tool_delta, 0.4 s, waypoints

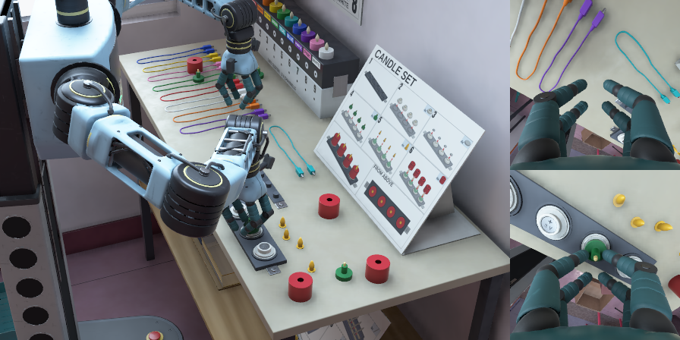R -19 972 1245, 0 100 1, 80 0 -60, 17, tips 18 -16 130, 19 18 130, -19 12 129, -19 -12 129. L -37 903 1654, 0 100 0, 87 0 -49, 21, tips 19 19 131, 19 -19 131, -19 -19 131, -19 18 131. Base. Camera 1015, 0 56 83, 100 0 0

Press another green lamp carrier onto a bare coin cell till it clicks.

R508566424499499500503t500497501i500501501m500506503r500494502 L593464490500500484501t500500501i500500500m500500500r500500500 B500500500
